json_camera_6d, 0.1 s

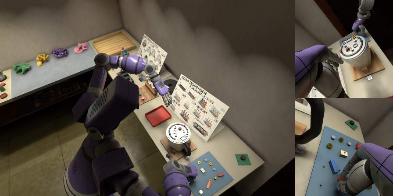R 244 454 1066, 11 67 74, 98 -18 3, 3, tips 15 34 124, 16 59 126, 6 44 69, -10 41 61. L 92 12 1179, 11 66 74, -62 -53 57, 96, tips 15 12 123, 21 -106 124, 4 -106 125, -13 -107 122. Base. Camera 1151, -11 -67 -74
{"right": {"position": [0.244, 0.454, 1.066], "rotation": [-0.153, -0.722, 0.675, 0.983, -0.184, 0.026], "gripper": 0.003, "thumb": [0.015, 0.034, 0.124], "index": [0.016, 0.059, 0.126], "middle": [0.006, 0.044, 0.069], "ring": [-0.010, 0.041, 0.061]}, "left": {"position": [0.092, 0.012, 1.179], "rotation": [-0.774, 0.524, -0.357, -0.624, -0.534, 0.570], "gripper": 0.096, "thumb": [0.015, 0.012, 0.123], "index": [0.021, -0.106, 0.124], "middle": [0.004, -0.106, 0.125], "ring": [-0.013, -0.107, 0.122]}, "base": [0.000, 0.000, 0.000]}

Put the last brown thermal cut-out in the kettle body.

{"right": {"position": [0.245, 0.412, 1.034], "rotation": [-0.166, -0.720, 0.674, 0.980, -0.194, 0.035], "gripper": 0.000, "thumb": [0.016, 0.041, 0.123], "index": [0.017, 0.052, 0.124], "middle": [0.006, 0.043, 0.067], "ring": [-0.010, 0.041, 0.060]}, "left": {"position": [0.092, 0.011, 1.179], "rotation": [-0.774, 0.524, -0.356, -0.624, -0.534, 0.570], "gripper": 0.096, "thumb": [0.015, 0.012, 0.123], "index": [0.021, -0.106, 0.124], "middle": [0.004, -0.106, 0.125], "ring": [-0.013, -0.107, 0.122]}, "base": [0.000, 0.000, 0.000]}
